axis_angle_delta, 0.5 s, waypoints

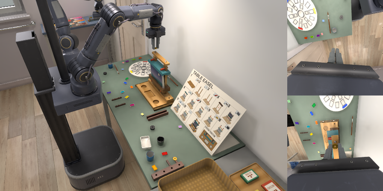R 544 -144 322, 0 0 -100, 100 0 0, 18. L 338 334 327, 1 0 -100, -96 26 -1, 2. Base. Camera -22 -1257 911, 31 73 -62, 91 -41 -4

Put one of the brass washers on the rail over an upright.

right position: 0.0 0.4 -1.3; gripper: 1.2
left position: 0.0 0.0 0.0; gripper: 0.6
base: 0.0 0.0 0.0
